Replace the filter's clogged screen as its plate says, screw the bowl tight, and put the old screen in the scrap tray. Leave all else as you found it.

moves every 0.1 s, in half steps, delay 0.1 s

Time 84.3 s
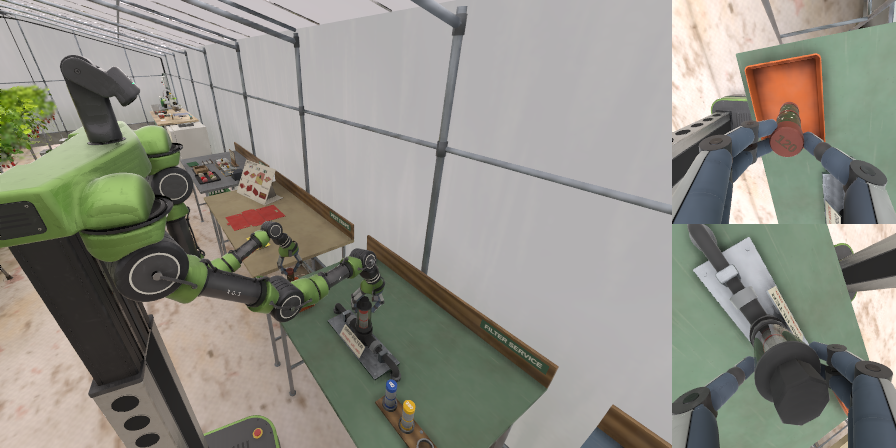C529 R523719470474597500403474499054t500463645i512534646m488533646e457650411 L441721535492600497595508530025t500526644i512484646m488483646e369678469

R494498492500656500500i500468490m500470490
R492498493498656501500
R490498494498656501500
R491498496498656501500
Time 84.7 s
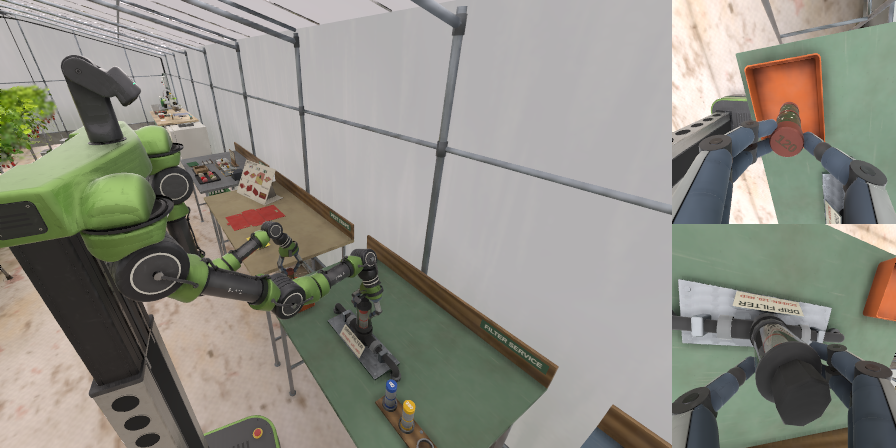C529 R523720470484597521438474574053t500464644i512534646m488533646e458649412 L441721534493600497595508530025t500526644i512484646m488483646e369678469

R489498497499656503500
R490498498501656502500
R491498500501656502500
R491498500501656502500
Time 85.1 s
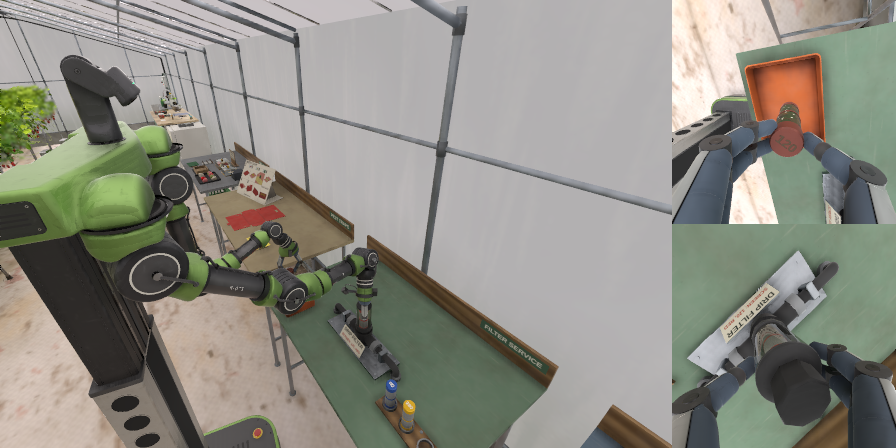C529 R523720469506597525518474595052t500464644i512534646m488533646e460646414 L441720534493600497595508530025t500526644i512484646m488483646e369678469

R492498502501656502500
R493498504503656501500
R494498506503654501500
R496498505503654501500
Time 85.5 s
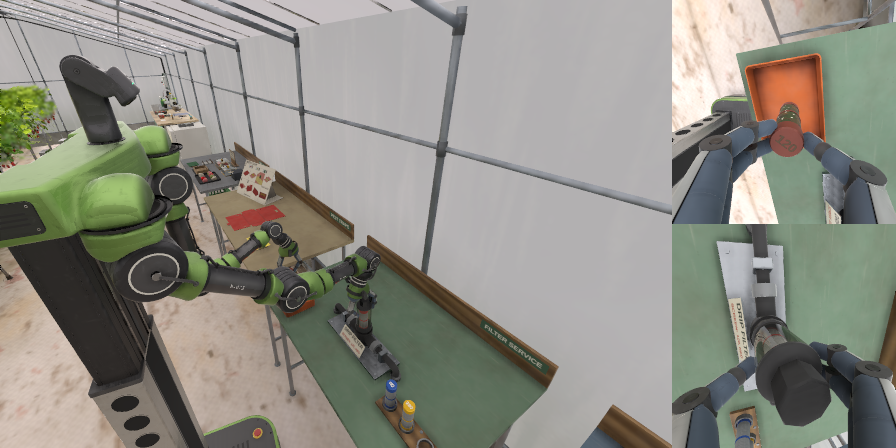C529 R523720469523597511585474546052t500464644i512534646m488533646e461645414 L441720534493600497595508530025t500526644i512484646m488483646e369678469

R497498506503656501500
R498498505503656501500
R500498504502656499500
R502496504502652499500
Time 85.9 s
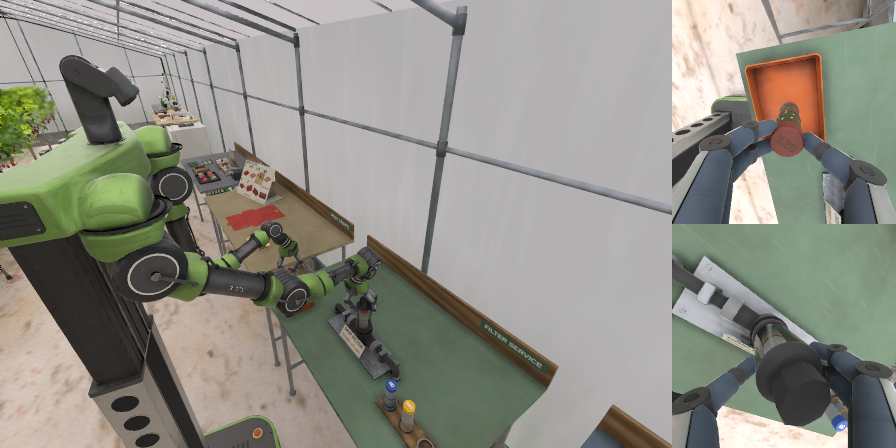C529 R522720470524597489589474463052t500464644i512534646m488533646e461646413 L441720534493600497595508530025t500526644i512484646m488483646e369678469

R502496504502634499500
R501496502502608499500
R500496500502568499500
R500496500501536497500
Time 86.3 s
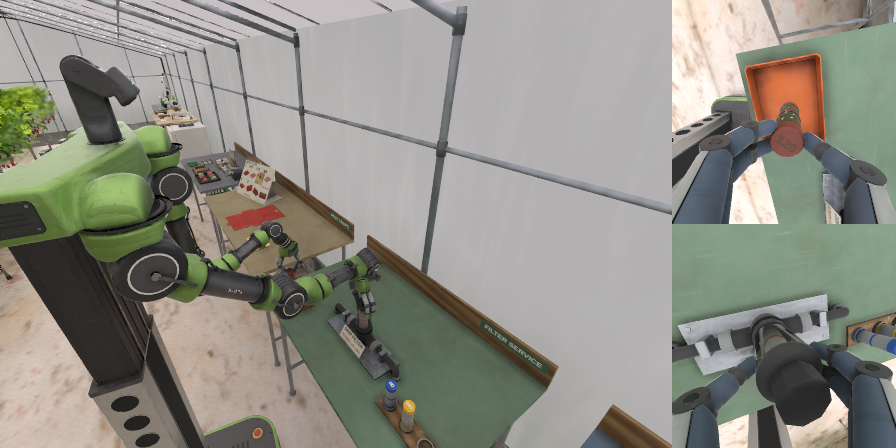C529 R522720470509597476537474411052t500464644i512534646m488533646e460648411 L441721535493600497595508530025t500526644i512484646m488483646e369678469

hold
hold
hold
hold
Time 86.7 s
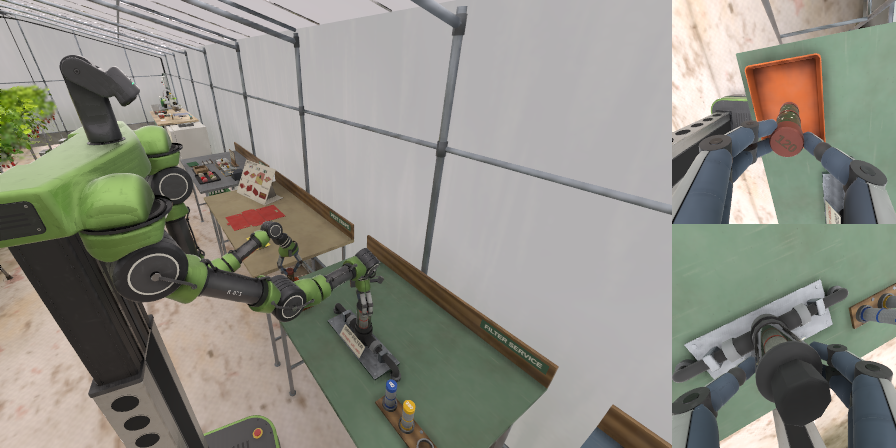C529 R522720470505597475522475406052t500464644i512534646m488533646e459649410 L441720534493600497595508530025t500526644i512484646m488483646e369678469

R499498498500500500500
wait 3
R499498498500496500500t500525494i500480496m500481496
R499496498500494500500t500504500i500496500m500496500
R499496498499492498500t500499500i500501500m500501500
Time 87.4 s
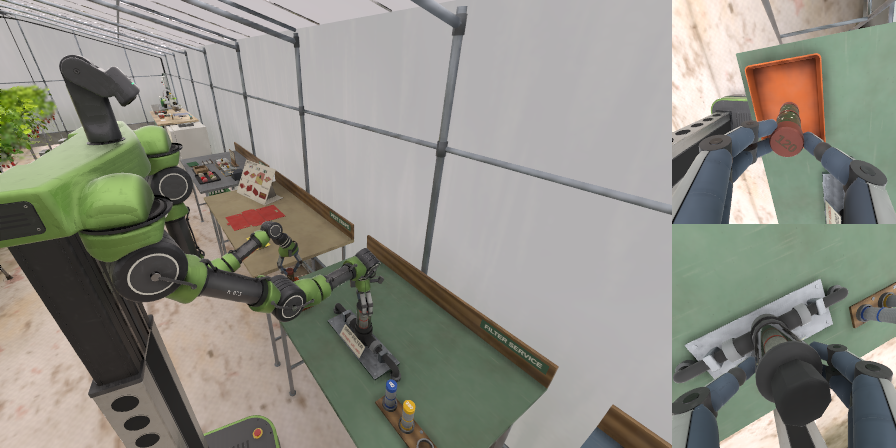C529 R522720470505597475521475406053t500464644i512535646m488533646e459649410 L441720534493600497595508530025t500526644i512484646m488483646e369678469

R499498498499488498500t500498500i500502500m500502500
R496498497500470500500t500497500i500503500m500503500
R496498497500444500500t500494500i500505500m500507500
R495498496500406500500i500506500m500508500
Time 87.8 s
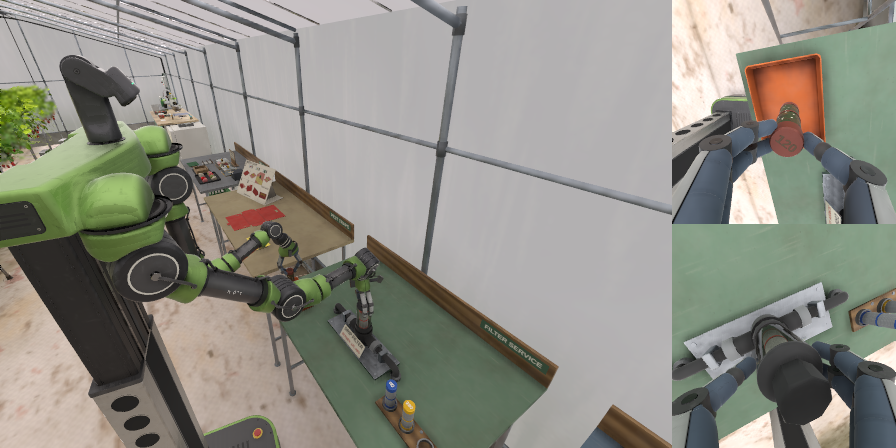C529 R522720470507597475527474407059t500461645i512538647m488536647e459649411 L441721535493600497595508530025t500526644i512484646m488483646e369678469

R494498494500376500500m500508500
R494498492500354500500t500499501i500502500m500503500
R494498492500348500500
R495500491498344501500m500498500
